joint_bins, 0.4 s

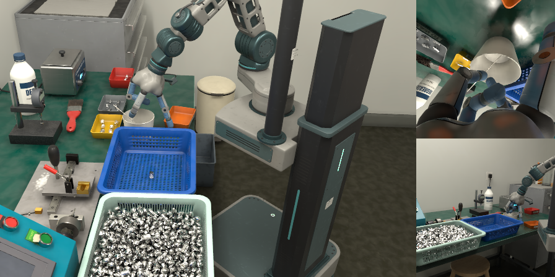R joints 25 -104 19 117 11 18 -56, 355 360 849, 25 38 -89, -65 75 13, 3, tips 0 -8 156, 127 0 135, 0 14 158, 23 0 98. Torso joints 516. Camera -661 1126 1546, 56 -63 -53, -72 -69 6

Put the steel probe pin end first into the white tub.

128 128 128 128 128 128 128 17 128 124 129 128 128 128 128 130 128 128 128 128 128
